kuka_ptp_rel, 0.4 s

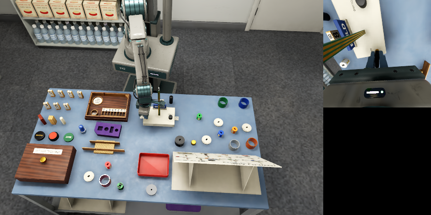R joints -23 30 -1 120 1 31 -73, 461 162 65, 0 0 -100, 100 7 0, 12. Torso joints 469. Base. Camera 1119 402 1234, -52 -12 -84, -23 97 0

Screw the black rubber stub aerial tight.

PTP_REL {A1 -10.49, A2 0.78, A3 -12.61, A4 0.05, A5 12.35, A6 0.82, A7 35.06}
GRIP(0.0)
